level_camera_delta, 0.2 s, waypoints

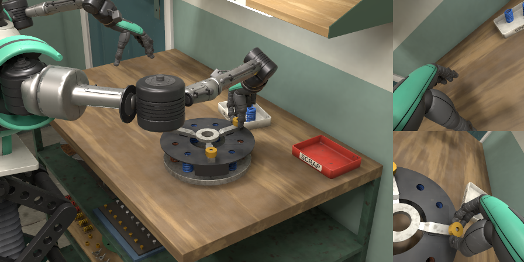R 109 704 1328, 1 100 -2, -25 2 97, 18, tips 14 28 124, 24 62 126, 6 61 124, -10 42 56, -22 42 51. L -191 647 1625, 1 100 0, -84 0 -55, 96, tips 15 12 123, 21 -106 124, 4 -106 125, -13 -107 122, -28 -104 102. Base. Camera 796, 0 48 87, 100 0 0

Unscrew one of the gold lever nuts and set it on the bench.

R498500499500438502485t503519494i498485495m500491496r500500500l501500500 L500500500 B500500500
